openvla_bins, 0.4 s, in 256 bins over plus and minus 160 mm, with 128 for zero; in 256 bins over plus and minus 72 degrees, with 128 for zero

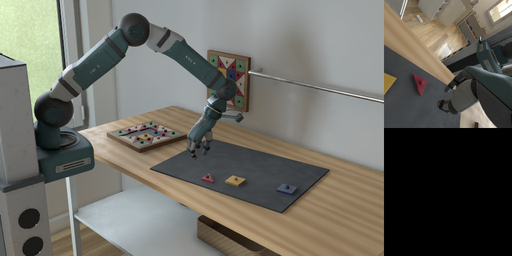R 26 87 1606, 0 82 57, -82 32 -47, 13, tips 16 27 124, 15 67 125, 7 43 74. Base. Camera 710, 0 -94 -34

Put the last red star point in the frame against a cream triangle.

143 145 103 115 149 142 33 128 128 128 128 128 128 128 128 128 128 128 128
